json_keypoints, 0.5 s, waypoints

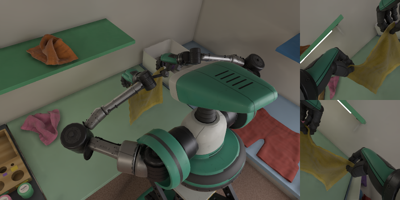R 449 -169 282, 26 7 -96, 94 20 27, 1, tips 17 42 122, 21 58 125, 4 57 125, -12 54 122, -28 56 109. L 449 16 283, 26 -6 -96, -94 21 -26, 0, tips 15 -38 125, 21 -50 126, 4 -49 126, -13 -47 122, -28 -49 109. Base. Camera -160 515 1015, 48 -50 -72, -65 -76 9
{"right": {"points": [418.0, -177.2, 397.7, 439.2, -171.3, 279.2, 458.5, -167.2, 284.7], "thumb": [16.8, 42.3, 122.0], "index": [20.6, 58.3, 125.0], "middle": [4.0, 57.5, 124.7], "ring": [-12.4, 53.6, 121.8], "little": [-27.9, 55.5, 109.4]}, "left": {"points": [418.3, 23.2, 398.9, 439.8, 18.1, 280.5, 458.6, 14.0, 285.8], "thumb": [14.6, -37.5, 124.7], "index": [21.1, -50.4, 125.6], "middle": [4.0, -49.5, 125.8], "ring": [-12.7, -47.4, 121.9], "little": [-27.7, -48.8, 109.4]}, "base": [0.0, 0.0, 0.000]}

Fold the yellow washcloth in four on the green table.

{"right": {"points": [417.9, -177.0, 399.1, 439.3, -171.5, 280.7, 458.1, -167.4, 286.0], "thumb": [17.2, 52.3, 118.1], "index": [20.0, 50.2, 121.9], "middle": [4.2, 55.2, 123.2], "ring": [-12.5, 53.5, 121.8]}, "left": {"points": [417.8, 22.7, 399.2, 439.5, 18.1, 280.8, 458.3, 14.0, 286.1], "thumb": [17.0, -56.3, 117.1], "index": [19.7, -39.4, 121.6], "middle": [4.5, -43.7, 122.7], "ring": [-12.6, -47.9, 121.9], "little": [-27.7, -49.4, 109.4]}, "base": [0.2, -0.2, 0.000]}
